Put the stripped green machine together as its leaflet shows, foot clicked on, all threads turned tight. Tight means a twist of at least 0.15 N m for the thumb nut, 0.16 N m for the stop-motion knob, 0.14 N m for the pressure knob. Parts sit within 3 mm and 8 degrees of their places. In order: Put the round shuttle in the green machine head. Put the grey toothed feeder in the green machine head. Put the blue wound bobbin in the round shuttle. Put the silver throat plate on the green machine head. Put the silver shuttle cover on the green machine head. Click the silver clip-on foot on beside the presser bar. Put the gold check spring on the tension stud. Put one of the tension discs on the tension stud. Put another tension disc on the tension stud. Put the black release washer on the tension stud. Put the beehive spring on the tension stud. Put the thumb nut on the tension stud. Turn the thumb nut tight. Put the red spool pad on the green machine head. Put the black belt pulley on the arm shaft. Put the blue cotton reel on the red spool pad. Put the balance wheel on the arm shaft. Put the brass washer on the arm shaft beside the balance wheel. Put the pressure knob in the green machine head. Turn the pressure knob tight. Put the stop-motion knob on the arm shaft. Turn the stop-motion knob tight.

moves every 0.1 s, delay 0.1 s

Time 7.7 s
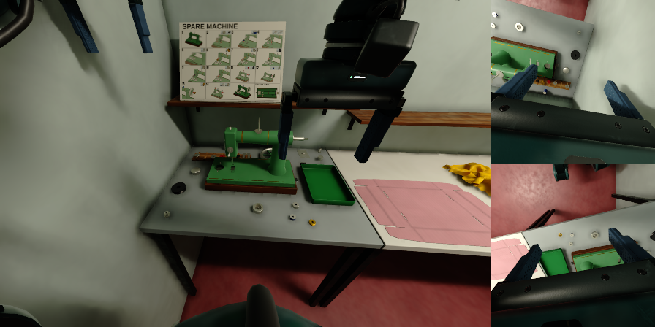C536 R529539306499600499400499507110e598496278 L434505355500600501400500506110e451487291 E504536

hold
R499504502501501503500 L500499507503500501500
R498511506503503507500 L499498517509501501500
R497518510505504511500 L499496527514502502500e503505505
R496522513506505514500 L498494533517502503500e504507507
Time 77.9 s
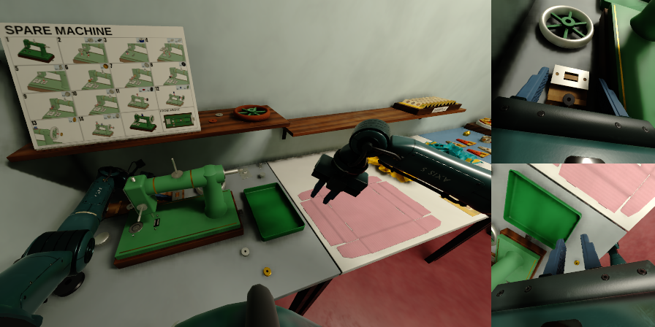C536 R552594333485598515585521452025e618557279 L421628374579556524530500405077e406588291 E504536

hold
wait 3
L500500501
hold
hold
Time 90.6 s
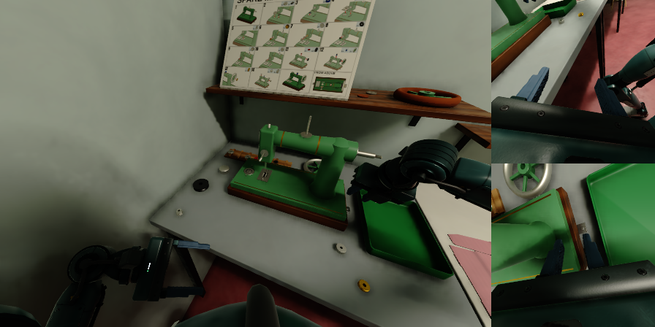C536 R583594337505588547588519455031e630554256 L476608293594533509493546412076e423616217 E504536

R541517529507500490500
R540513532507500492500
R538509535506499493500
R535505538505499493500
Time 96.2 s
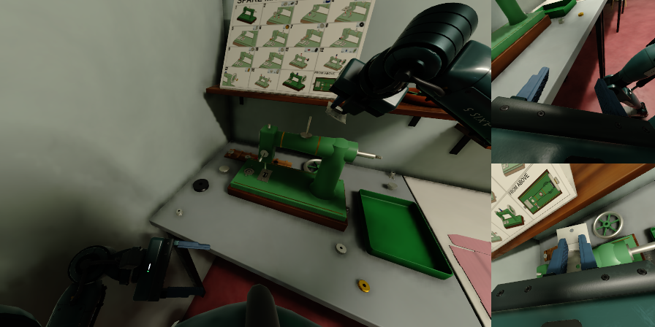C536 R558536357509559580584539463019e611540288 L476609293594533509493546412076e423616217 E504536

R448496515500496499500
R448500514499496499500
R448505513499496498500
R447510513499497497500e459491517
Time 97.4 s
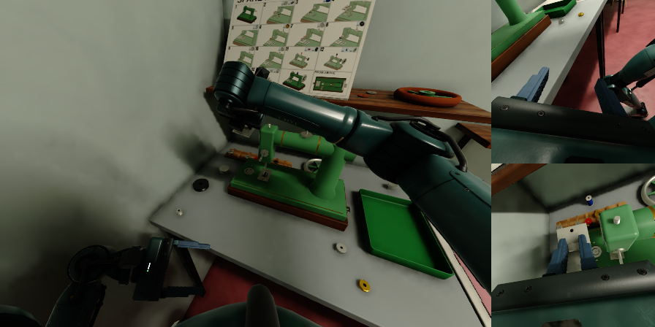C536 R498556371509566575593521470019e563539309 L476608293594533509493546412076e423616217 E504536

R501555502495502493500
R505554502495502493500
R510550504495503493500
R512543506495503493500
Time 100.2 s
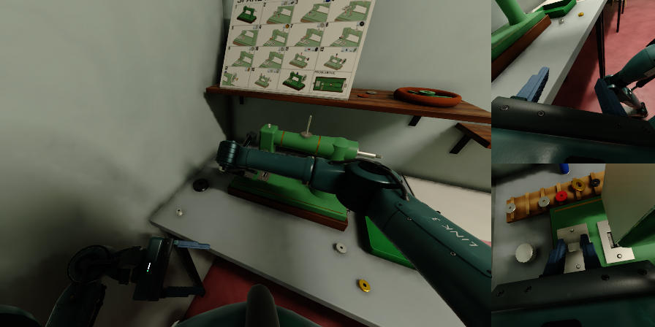C536 R503599376526571565592502462026e556557308 L476608293594533509493546412076e423616217 E504536

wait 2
R497488494
R494475487500500501500
R489463481500499505500
R487459479498498509500
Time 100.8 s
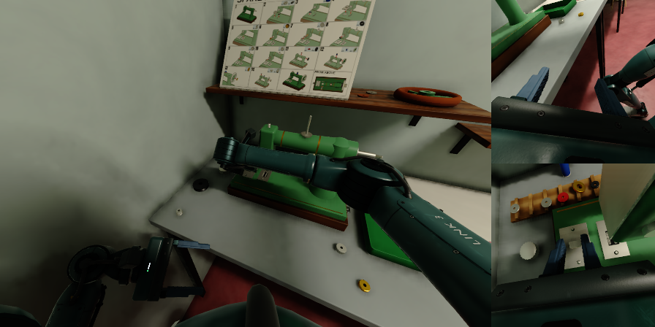C536 R501594374525571566592503462026e557555308 L476608293594533509493546412076e423616217 E504536

R489454478497497511500
R493454477497496512500
R499453478498496514500
R505453479498496515500
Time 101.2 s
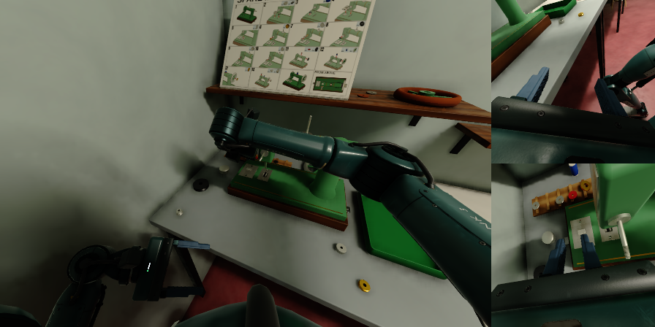C536 R497576364511576564593515466026e562548309 L476608293594533509493546412076e423616217 E504536

R512454479498495516500
R519457480498495515500
R525460481499495514500
R530463482500495513500
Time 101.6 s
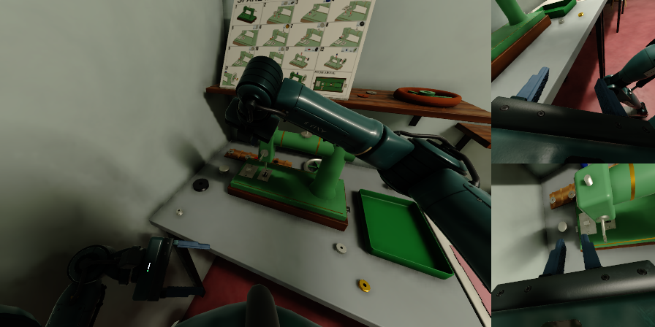C536 R501556356489578562589535471026e574545307 L476608293594533509493546412076e423616217 E504536

R535468484500496513500
R539472485501496512500
R543477487502496511500
R546481490503497509500
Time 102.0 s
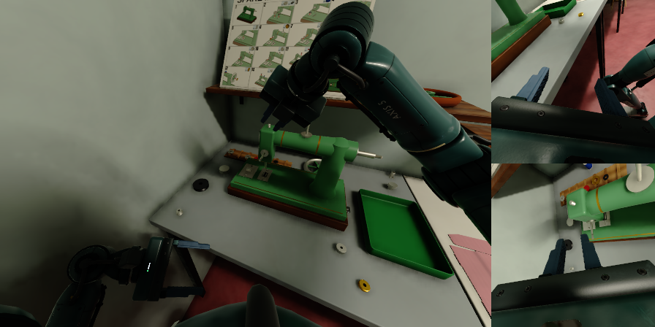C536 R516542348471573561582552477026e591546301 L476608293594533509493546412076e423616217 E504536

R549487493504498508500
R550492495505498507500
R552498498506499505500
R552503501507499504500
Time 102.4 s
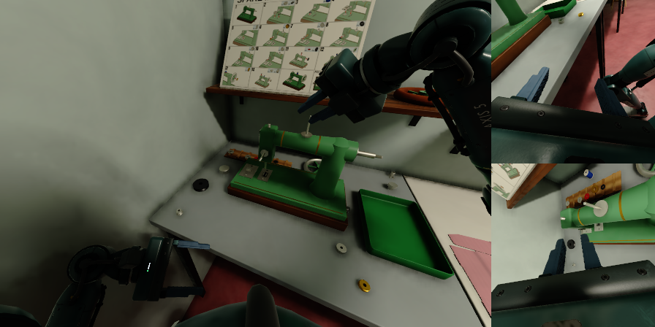C536 R534536345461566564577562483026e609551289 L476608293594533509493546412076e423616217 E504536

R551509504507500503500
R550514506507501501497
R548519508507502499497
R547524510507503498500
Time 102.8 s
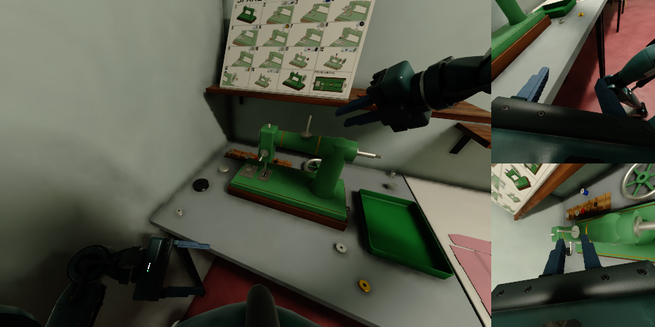C536 R555538346456557569573568490026e623558270 L476608293594533509493546412076e423616217 E504536

R544529512507503497500
R541532513507503496500
R538535514506503495500
R536537514505503494500
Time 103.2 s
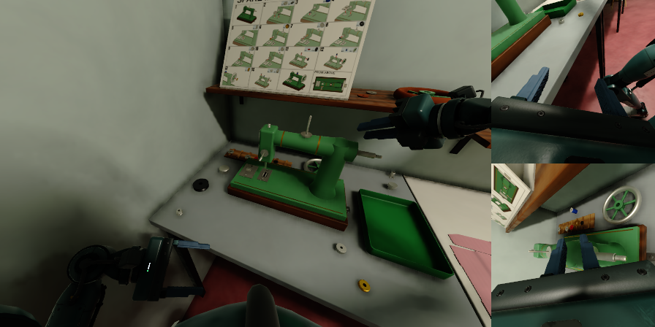C536 R575548351461551577575566494023e630561253 L476608293594533509493546412076e423616217 E504536

R536539515505504493500
R534538515505504492500
R535538515504503492500
R538537515503503491500
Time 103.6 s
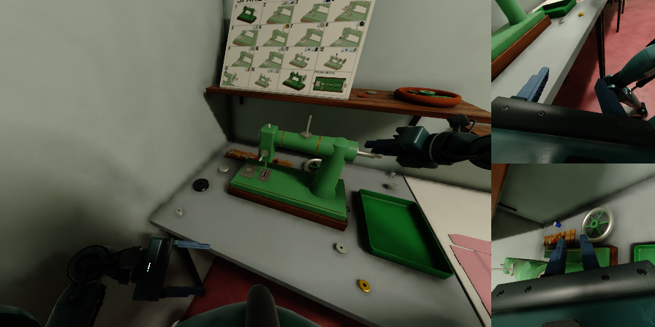C536 R590564357469547583580560496023e632562244 L476608293594533509493546412076e423616217 E504536

R540534515503503490500
R542531516502503489500
R544528516502503488500
R546526517502502487500
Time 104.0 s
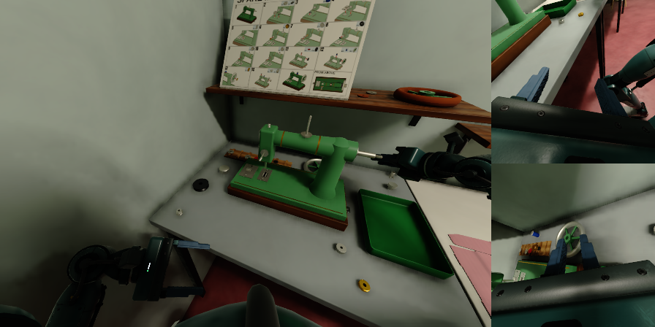C536 R609581364480547586588546495023e631565243 L476608293594533510493546412076e423616217 E504536

R547525517502502486500
R547523517501503486500
R548522518501503485500
R547521519501502485500
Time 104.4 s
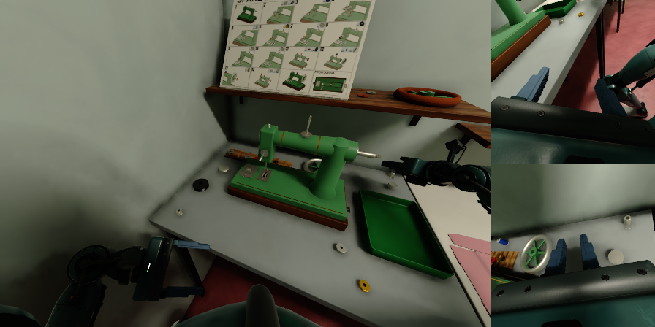C536 R626591370491547588595531493023e628570248 L476608293594533510493546412076e423616217 E504536

R543519518500502486500
R539518518500502486500
R529516516500501489500
R518515513500501492500
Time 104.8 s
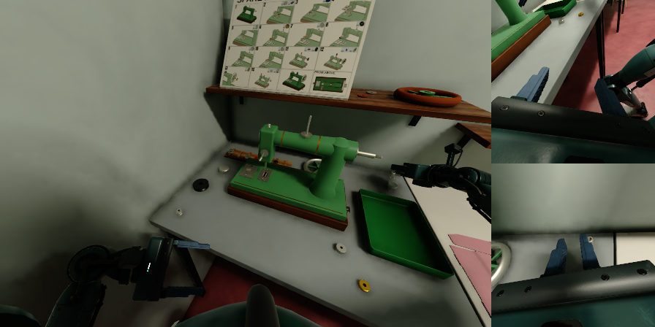C536 R645599378504547588599510490023e623574258 L476608293594533510493546412076e423616217 E504536

R509509507
hold
R501499500
hold
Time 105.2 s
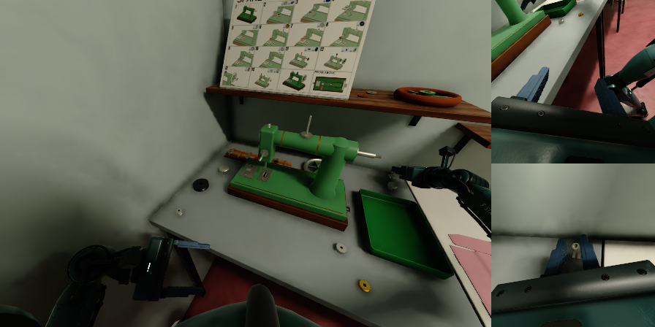C536 R652605382509547588599500490023e620576264 L476608293594533509493546412076e423616217 E504536

R500501501
R500506505500502500500
R501512509500504500500
R501515510
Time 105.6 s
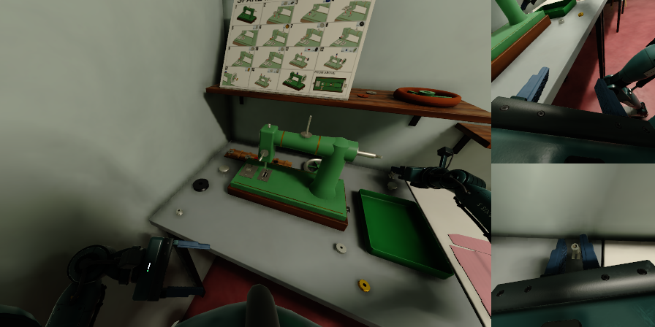C536 R652605383510547588599501488023e620576265 L476608293594533509493546412076e423616217 E504536

R501515508500502500500
R501512507
R501509506
hold
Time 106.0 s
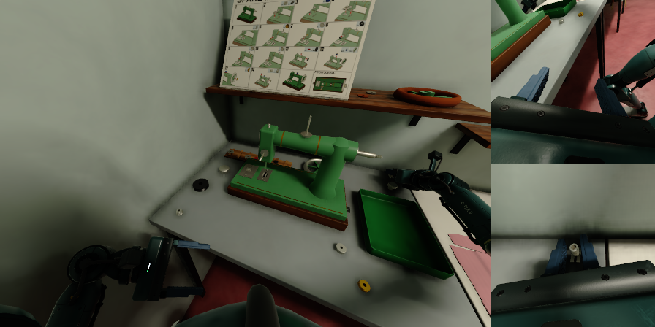C536 R653612387513546588599501485023e615577270 L476608293594533509493546412076e423616217 E504536

R500501501
hold
R500500500500500500477
hold
hold
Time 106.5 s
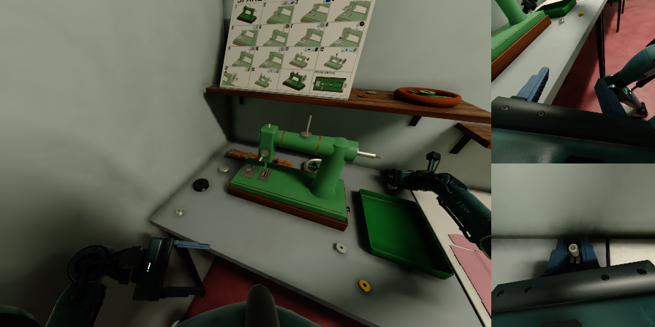C536 R653613388513546588599500485019e614578272 L476608293594533509493546412076e423616217 E504536

hold
hold
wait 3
R499487495501499500500
R496474489502498501500
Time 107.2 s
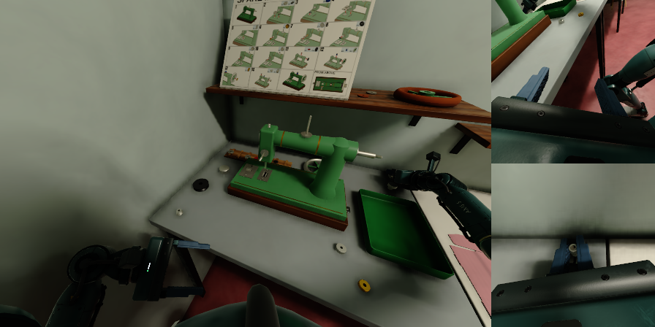C536 R653613388513546588599500485012e614578272 L476608293594533509493546412076e423616217 E504536

R489465484507494503500
R481463482512490504500
R476461480515489505500
R472460478516489506500
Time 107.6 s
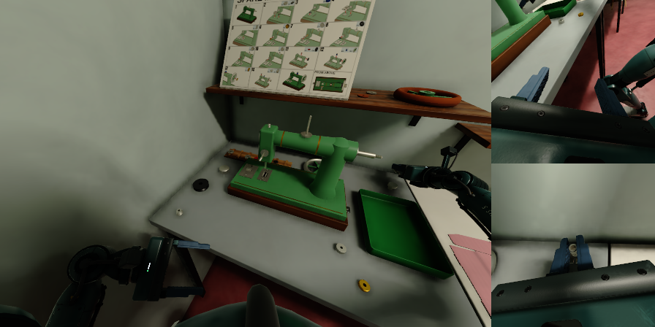C536 R648600382505538592600505493012e622577260 L476608293594533509493546412076e423616217 E504536

R467460478516490507500
R464460478516490508500
R461460478516491508500e496517474
R461462480515492508500
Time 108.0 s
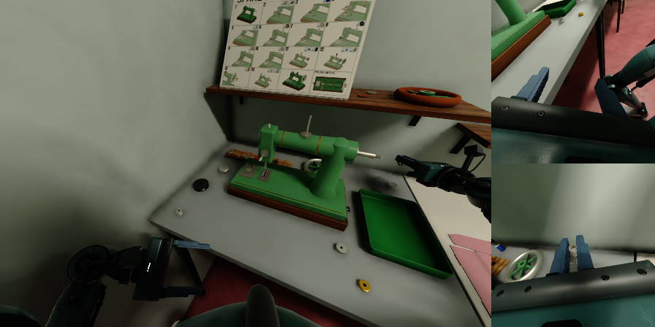C536 R637585374490519598599514507012e625579245 L476608293594533509493546412076e423616217 E504536

R459462481514493508500
R459462481513494507500
R458465482511495507500
R457466484510495507500
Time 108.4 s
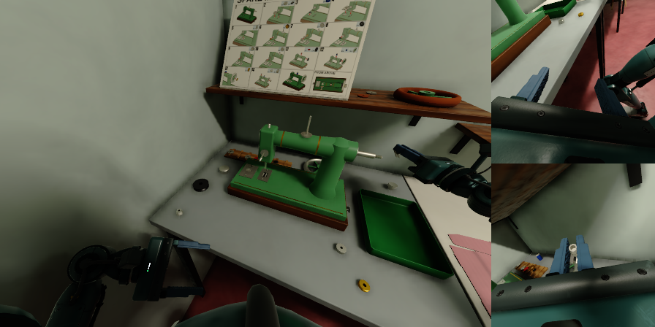C536 R618567364478495597595522523012e623585237 L476608293594533509493546412076e423616217 E504536

R456466486510496507500
R455468486509496506500
R452470486509496505500
R450471487508496504500
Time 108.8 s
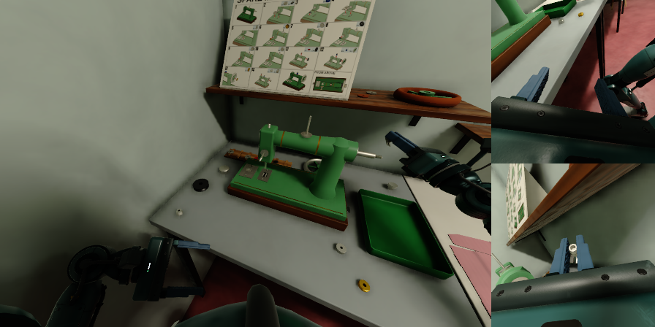C536 R600553357474479594591528531012e625582233 L476608293594533509493546412076e423616217 E504536

R450474488507496503500
R450479487506496502500
R448484487505497502500
R448490488
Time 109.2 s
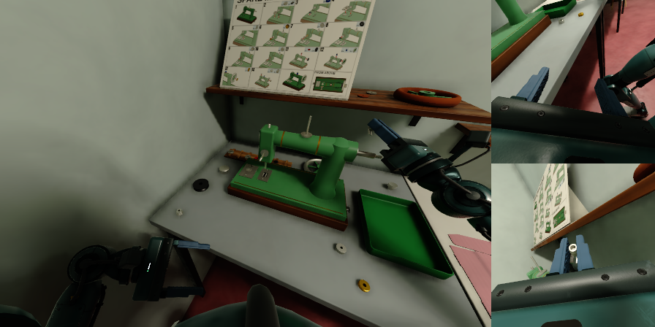C536 R579542352470468590587529539012e631568237 L476608293594533509493546412076e423616217 E504536

R447498491499500499500
R447506493496500497500
R448515496494501495500
R449523498491503494500
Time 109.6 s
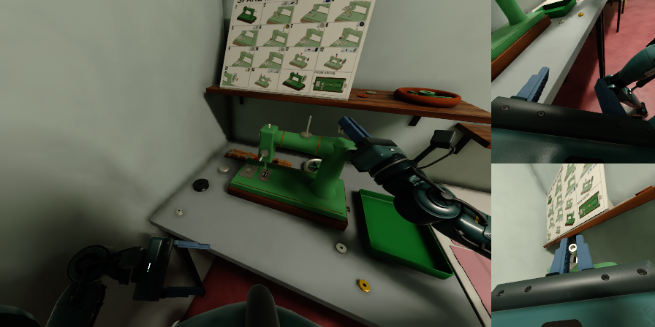C536 R557541348470468590587528539012e629570248 L476608293594533509493546412076e423616217 E504536

R452530501489505493500
R456534502487505493500
R462538503485506492500
R468540504484507491500
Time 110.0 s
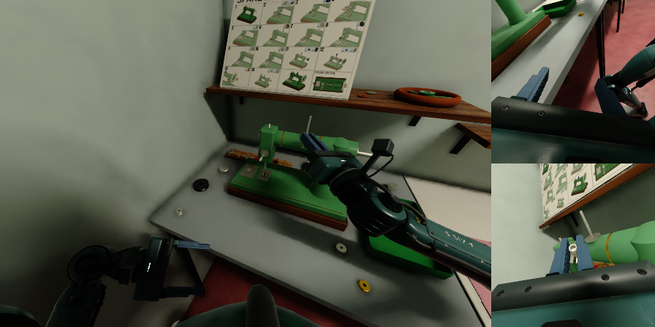C536 R538550347472483594591525532012e618578265 L476608293594533510493546412076e423616217 E504536

R473541505484507491500
R478540507484508492500
R483539508484508492500
R485539510483508492500
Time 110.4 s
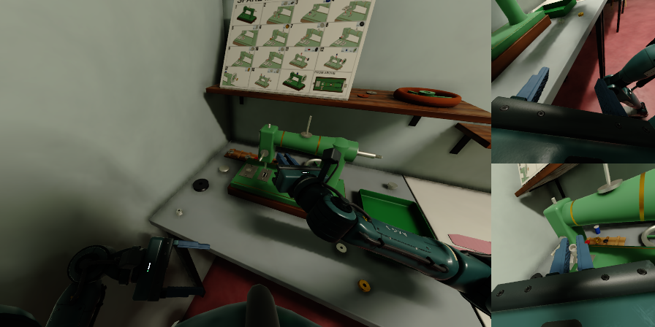C536 R524569349482511598597518516012e604585278 L476608293594533510493546412076e423616217 E504536

R488538512483508492500
R489536514484508491500
R492532517486507492500
R495528519487506493500
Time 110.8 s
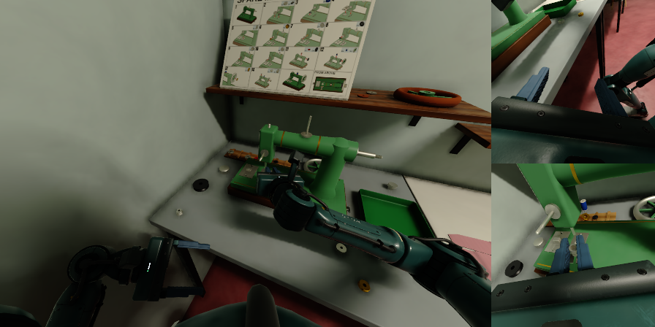C536 R518585354497535593600507501012e590588286 L476608293594533510493546412076e423616217 E504536

R498522520491504496500
R499516519496502498500
R501509512
R500503504500500500500
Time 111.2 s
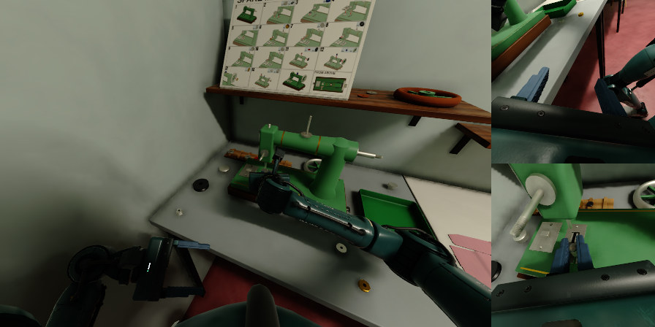C536 R517595362506547588600500494012e583587290 L476608293594533510493546412076e423616217 E504536

hold
hold
hold
R500500502
R500500505
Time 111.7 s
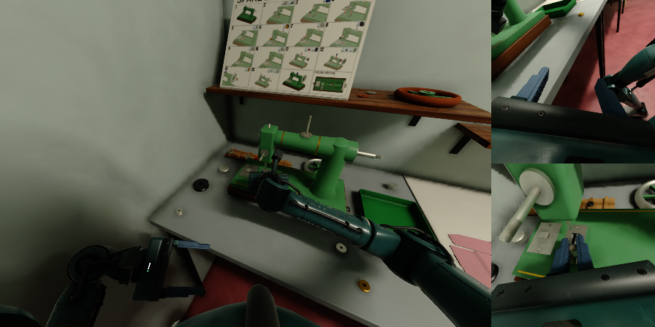C536 R517596363506547588600499494012e583587290 L476608293594533509493546412076e423616217 E504536

R500501506
R500501506
R500501506
R500501506
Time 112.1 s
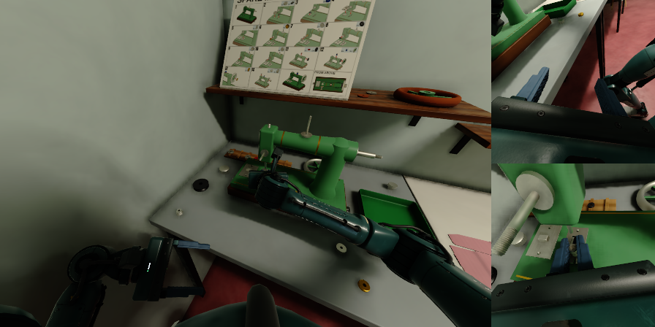C536 R517596366506547588600500494012e582587291 L476608293594533509493546412076e423616217 E504536

R501501505
R501501505
R501501506
R500500506
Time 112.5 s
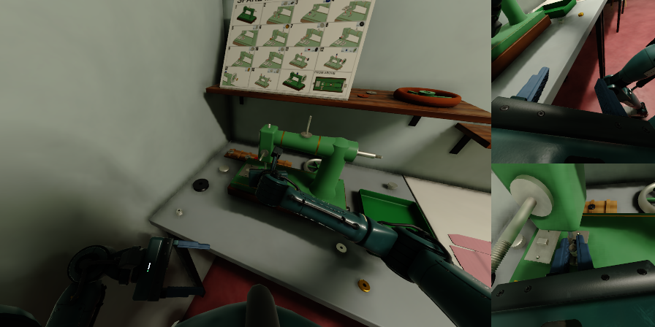C536 R517597368506547588600500494012e582587291 L476608293594533509493546412076e423616217 E504536

R500500505
R500500505
R501501505
R500501505
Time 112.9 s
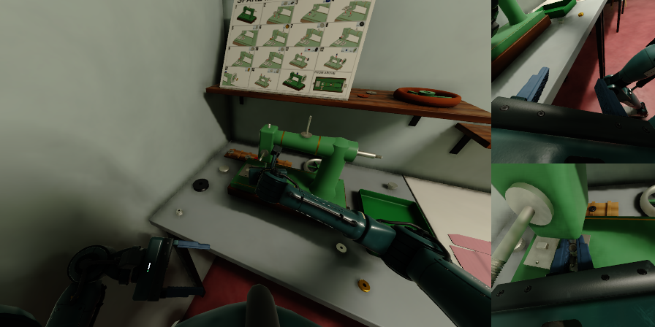C536 R517597370506547588600500494012e581586292 L476608293594533509493546412076e423616217 E504536

R500501505
R500500505
hold
R500498501
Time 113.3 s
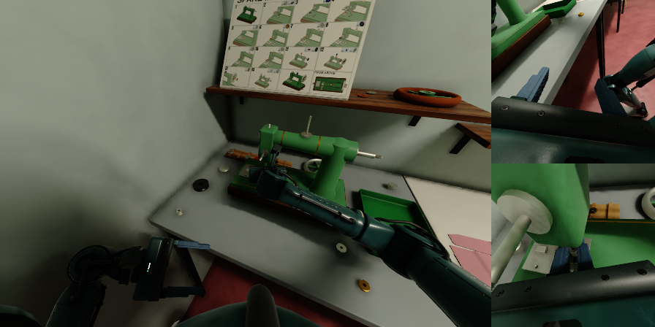C536 R517597372506547588600500494012e581586292 L476608293594533509493546412076e423616217 E504536

R500497500
R500495500
R500495500
R500495500
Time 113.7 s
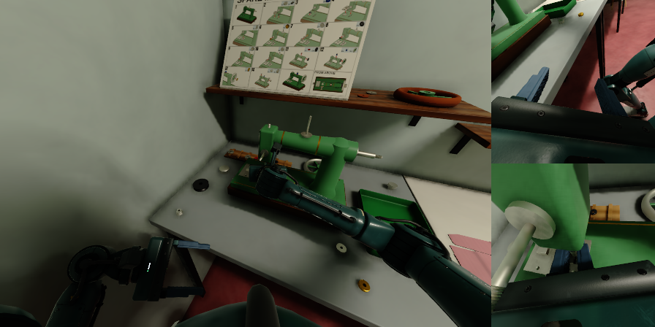C536 R517596372505547588600500494012e581585293 L476608293594533509493546412076e423616217 E504536

hold
hold
hold
R500497500
R500494500
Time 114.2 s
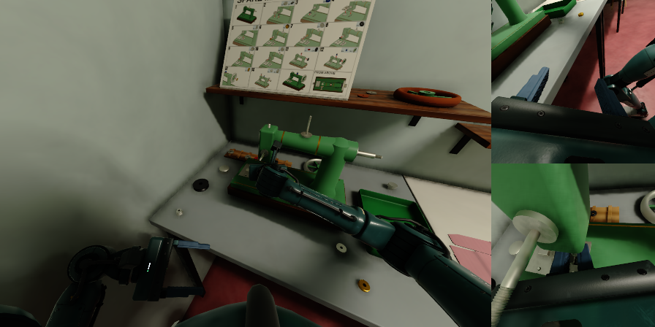C536 R517595372506547588600500494012e581585293 L476608293594533509493546412076e423616217 E504536

R500493500
R500492500
hold
hold
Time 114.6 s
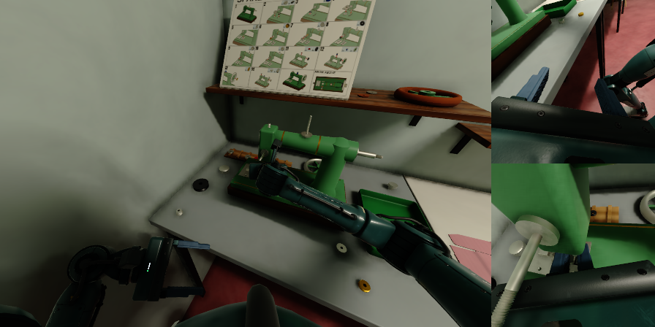C536 R517594372506549587600499494012e581584293 L476608293594533509493546412076e423616217 E504536

hold
R500490500
R500489500
hold
hold
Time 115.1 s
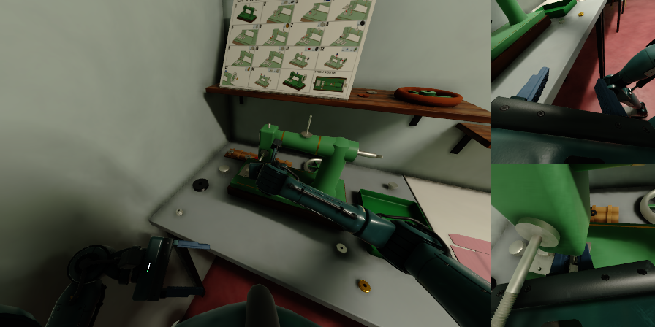C536 R517594372505549587600499494012e581584293 L476608293594533509493546412076e423616217 E504536

hold
R500488500
R500487499
hold
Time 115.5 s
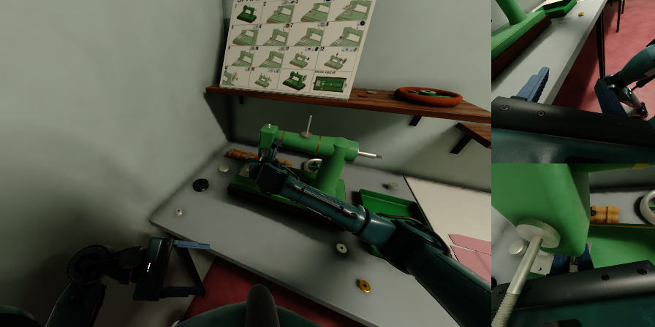C536 R517594372505549587600499494012e581584293 L476608293594533509493546412076e423616217 E504536

hold
hold
R500499499
R500505500
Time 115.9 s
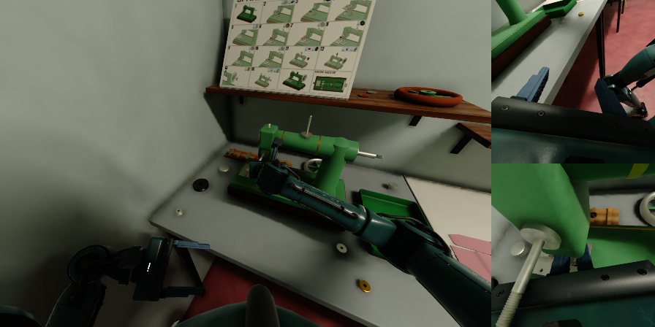C536 R517593372505548587600500494011e581584293 L476608293594533509493546412076e423616217 E504536

R500508500501500500500
R500511499
R500512499
hold
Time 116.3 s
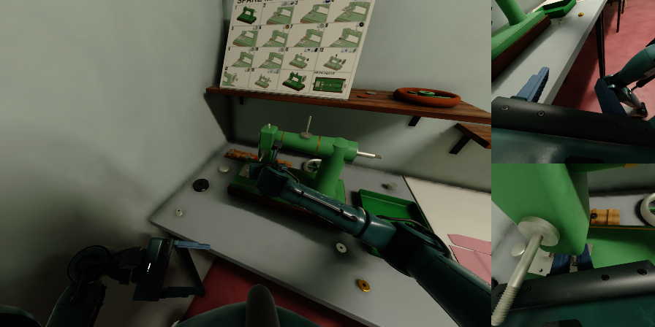C536 R517594373505546589600501494011e581585293 L476608293594533509493546412076e423616217 E504536

hold
hold
hold
hold
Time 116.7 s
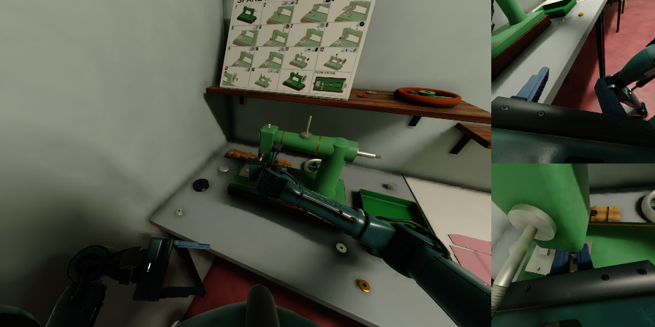C536 R517596373505547588600500494011e581585293 L476608293594533509493546412076e423616217 E504536

hold
hold
R501501500
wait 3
R499499490
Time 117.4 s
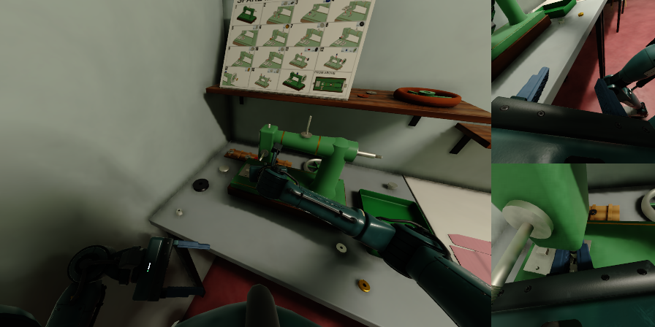C536 R517596372505547588600500494011e581585292 L476608293594533509493546412076e423616217 E504536

R498497480
R492494476500501500500
R484492479500503499500
R477493485500505499500
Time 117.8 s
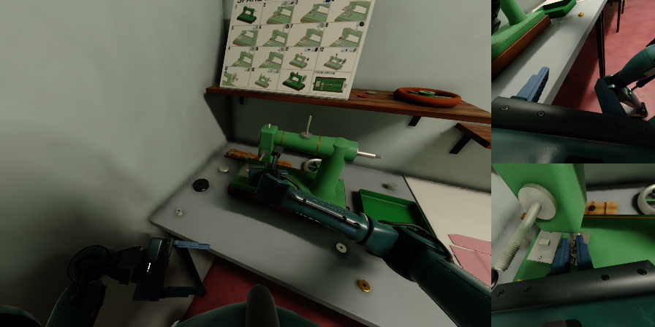C536 R517595367505547588600500494011e582586292 L476608293594533509493546412076e423616217 E504536

R474495492500505500500
R479501497500504500500
R487505499
R494505500501501500500
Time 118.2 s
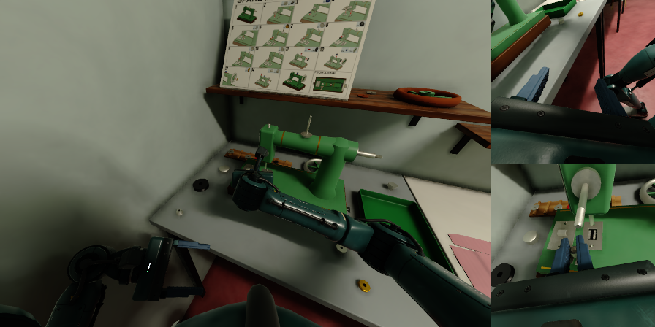C536 R507593361512547588599499487011e571587295 L476608293594533509493546412076e423616217 E504536

hold
hold
hold
hold
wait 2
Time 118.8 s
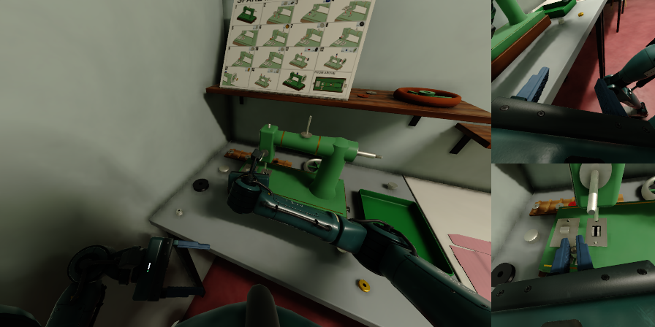C536 R505595361513546588599499486011e569587294 L476608293594533509493546412076e423616217 E504536

hold
R500500500499500500500
R500502500
R500504501499500500500
R500505500
R500505500
